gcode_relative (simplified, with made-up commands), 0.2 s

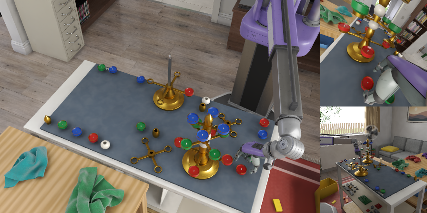R 729 191 64, 17 -5 -98, -26 -96 0, 35, tips 15 10 122, 16 85 123, 6 36 86, -9 32 79, -18 32 70. Base. Camera 1454 261 1163, -55 -35 -76, -54 84 0

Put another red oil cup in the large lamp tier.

G91 G1 X0.4 Y0.6 Z-10.9 A0.0 B0.0 C0.0 S30.2
M100 (thumb) 0.1 4.0 0.0
M100 (index) 0.0 -5.8 0.0
